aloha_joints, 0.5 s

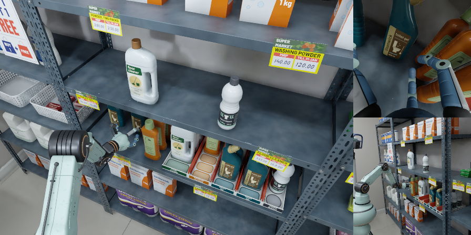R joints -26 51 98 42 -55 70, 695 194 105, 96 -14 -26, -14 -99 0, 88, tips 0 -114 125, 18 11 147, -18 11 147. Torso joints 313. Base. Camera -40 -375 1071, 66 30 -69, 41 -91 0
[-0.451, 0.894, 1.707, 0.735, -0.959, 1.224, 0.62, 0.000, -0.114, 0.125, 0.018, 0.011, 0.147, -0.018, 0.011, 0.147, 0.313, 0.000, 0.000, 0.000]

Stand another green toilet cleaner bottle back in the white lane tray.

[-0.420, 0.959, 1.528, 0.788, -0.873, 1.129, 0.62, 0.000, -0.115, 0.124, 0.018, 0.010, 0.147, -0.018, 0.010, 0.147, 0.313, 0.000, 0.000, 0.000]
